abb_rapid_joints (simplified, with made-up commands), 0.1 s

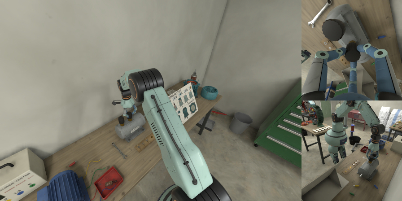R joints 15 48 72 1 57 47, 596 -163 202, -1 0 -100, 45 -89 0, 34, tips 0 -24 146, 26 8 146, -17 16 145. Torso joints 322. Base. Camera 30 151 826, 57 -54 -62, -69 -73 0
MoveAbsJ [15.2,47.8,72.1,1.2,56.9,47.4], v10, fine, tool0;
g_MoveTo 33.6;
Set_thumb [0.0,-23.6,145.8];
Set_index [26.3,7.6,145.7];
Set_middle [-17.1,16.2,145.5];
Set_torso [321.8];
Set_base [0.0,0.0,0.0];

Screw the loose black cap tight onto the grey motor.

MoveAbsJ [15.2,48.0,71.7,1.1,57.0,48.4], v20, fine, tool0;
g_MoveTo 18.9;
Set_thumb [0.0,2.5,130.9];
Set_index [-13.7,-1.4,122.6];
Set_middle [9.0,-10.8,123.5];
Set_base [-0.1,0.0,0.0];
